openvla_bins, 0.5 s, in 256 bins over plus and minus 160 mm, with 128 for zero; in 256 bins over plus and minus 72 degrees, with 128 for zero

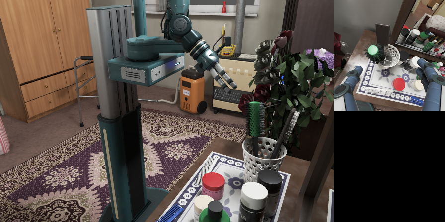R 189 -74 763, 66 75 -7, -30 17 -94, 95, tips 0 -55 122, 10 54 123, -10 54 123. Camera 576, -3 -90 -43

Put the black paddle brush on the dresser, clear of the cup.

216 137 118 135 143 135 231 128 128 128 128 128 128 128 128 128
